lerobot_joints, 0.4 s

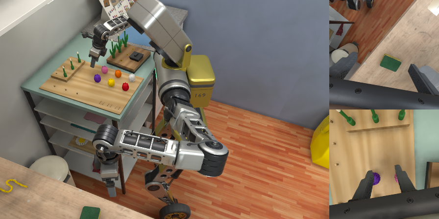R joints 77 77 -74 123 -107 86 64, 411 -337 106, 30 -10 -95, -32 -95 -1, 46. L joints 28 115 -15 115 116 -94 17, 291 431 235, 0 0 -100, 0 100 0, 110. Torso joints 415. Base. Camera 211 889 1056, -11 -67 -74, -99 11 5
{"right_j1.pos": 76.5, "right_j2.pos": 77.1, "right_j3.pos": -74.0, "right_j4.pos": 123.1, "right_j5.pos": -107.2, "right_j6.pos": 85.9, "right_j7.pos": 64.4, "right_grip.pos": 41, "left_j1.pos": 28.1, "left_j2.pos": 114.7, "left_j3.pos": -14.8, "left_j4.pos": 114.8, "left_j5.pos": 116.0, "left_j6.pos": -94.2, "left_j7.pos": 16.6, "left_grip.pos": 100, "t1.pos": 415.0, "forward.pos": 0.0, "left.pos": 0.0, "turn_left.pos": 0.0}

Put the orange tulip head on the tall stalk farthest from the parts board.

{"right_j1.pos": 75.0, "right_j2.pos": 72.0, "right_j3.pos": -75.2, "right_j4.pos": 123.0, "right_j5.pos": -113.1, "right_j6.pos": 88.4, "right_j7.pos": 77.4, "right_grip.pos": 41, "left_j1.pos": 28.3, "left_j2.pos": 114.7, "left_j3.pos": -14.9, "left_j4.pos": 114.8, "left_j5.pos": 116.0, "left_j6.pos": -94.2, "left_j7.pos": 16.6, "left_grip.pos": 100, "t1.pos": 415.0, "forward.pos": 0.0, "left.pos": 0.0, "turn_left.pos": 0.0}
